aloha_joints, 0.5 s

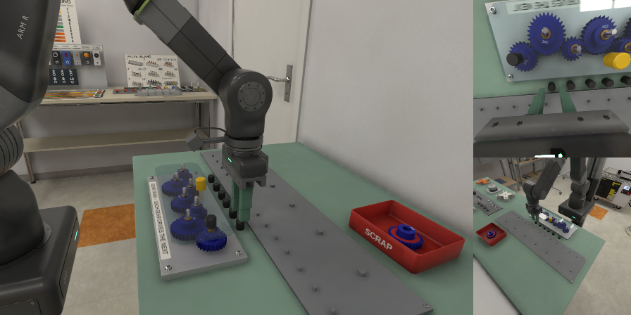R joints 5 36 97 0 47 -4, 493 -100 30, 0 0 -100, 1 100 0, 29. Torso joints 391. Base. Camera 310 -550 323, 33 87 -35, 94 -34 3
[0.080, 0.623, 1.701, 0.002, 0.816, -0.070, 0.26, 0.391, 0.000, 0.000, 0.000]

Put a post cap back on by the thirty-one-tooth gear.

[0.082, 0.673, 1.716, 0.003, 0.751, -0.072, 0.26, 0.391, 0.000, 0.000, 0.000]
